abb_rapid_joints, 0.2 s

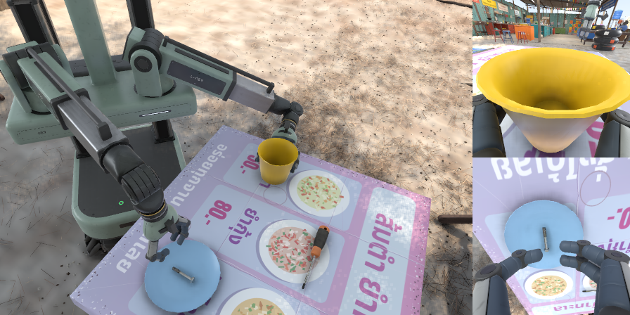R joints -24 90 198 5 -83 -105, 632 116 550, 8 13 -99, -63 77 5, 23, tips 0 -21 130, 12 19 130, -12 19 130. L joints 72 66 140 71 -102 -29, 399 509 513, 78 -59 -21, -61 -79 -1, 106, tips 0 64 145, 12 -61 146, -12 -58 146. Torso joints 287. Camera 1063 130 1278, -67 24 -70, 31 95 2
T_ROB_R: MoveAbsJ [-24.4,89.5,198.3,4.8,-82.5,-104.9], vmax, fine, tool0;
T_ROB_R: g_MoveTo 22.9;
T_ROB_R: Set_thumb [0.0,-20.6,129.7];
T_ROB_R: Set_index [11.5,19.3,130.4];
T_ROB_R: Set_middle [-11.5,19.3,130.5];
T_ROB_L: MoveAbsJ [71.7,65.5,139.5,70.7,-101.8,-29.0], vmax, fine, tool0;
T_ROB_L: g_MoveTo 106.0;
T_ROB_L: Set_thumb [0.0,64.0,144.7];
T_ROB_L: Set_index [11.5,-60.7,146.1];
T_ROB_L: Set_middle [-11.5,-57.5,146.5];
Set_torso [287.5];

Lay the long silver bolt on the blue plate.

T_ROB_R: MoveAbsJ [-24.4,92.1,180.2,4.8,-85.3,-104.7], vmax, fine, tool0;
T_ROB_R: Set_index [11.5,19.4,130.3];
T_ROB_R: Set_middle [-11.5,19.4,130.4];
T_ROB_L: MoveAbsJ [71.7,65.5,139.3,70.6,-101.8,-28.9], vmax, fine, tool0;
T_ROB_L: g_MoveTo 107.8;
T_ROB_L: Set_thumb [0.0,65.6,144.7];
T_ROB_L: Set_index [11.5,-61.3,146.3];
T_ROB_L: Set_middle [-11.5,-58.3,146.6];
